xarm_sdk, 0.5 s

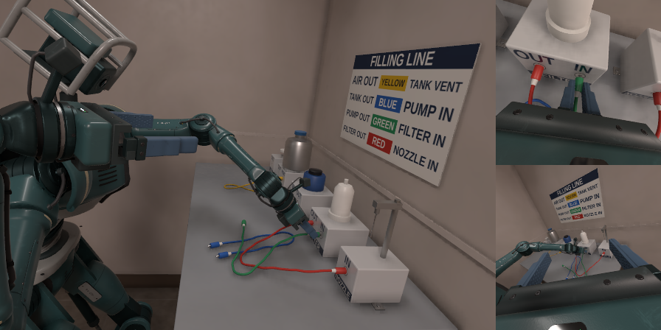R 299 -363 405, 80 60 -7, 59 -80 -8, 110. L 690 -25 63, 72 0 -69, 0 -100 1, 14. Base. Camera 354 -797 495, 15 95 -29, 99 -13 10
right.set_servo_cartesian([299.4, -363.2, 405.1, -131.1, -84.0, -12.1])
right.set_gripper_position(850)
left.set_servo_cartesian([690.3, -25.3, 63.4, 179.5, -46.4, 0.5])
left.set_gripper_position(110)
base.move(0.0, 0.0, 0.0)

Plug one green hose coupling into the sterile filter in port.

right.set_servo_cartesian([300.3, -363.4, 404.7, -131.0, -83.9, -12.2])
left.set_servo_cartesian([704.9, -25.3, 64.0, 179.4, -46.5, 0.2])
left.set_gripper_position(0)
base.move(-0.2, 0.0, 0.0)
